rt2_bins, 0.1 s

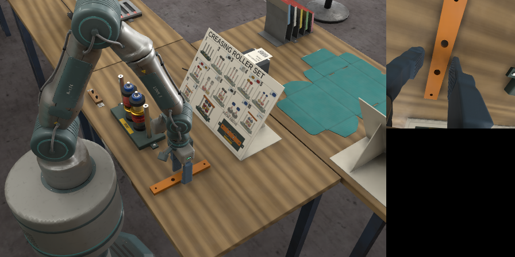R 309 -214 32, 0 7 -100, 21 97 7, 46. Base. Camera -264 -873 1111, 49 50 -71, 71 -70 0

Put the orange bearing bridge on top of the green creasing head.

0 128 129 124 128 128 128 125 128 128 128
